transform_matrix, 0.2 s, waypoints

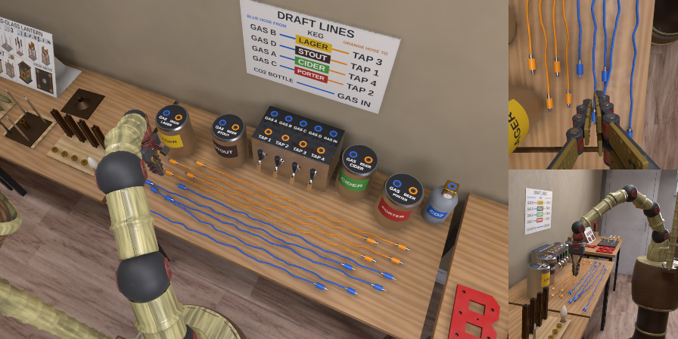R 566 429 946, 0 -2 -100, -100 0 0, 4. Base. Camera -8 -294 2242, 46 26 -85, 41 -91 -6
matrix: 0.003 -1.000 0.000 0.566 -1.000 -0.003 -0.017 0.429 0.017 0.000 -1.000 0.946; gripper: 0.004
base: 0.000 0.000 0.000

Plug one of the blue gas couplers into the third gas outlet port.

matrix: -0.077 -0.997 0.012 0.554 -0.991 0.078 0.113 0.475 -0.114 -0.004 -0.994 0.903; gripper: 0.032
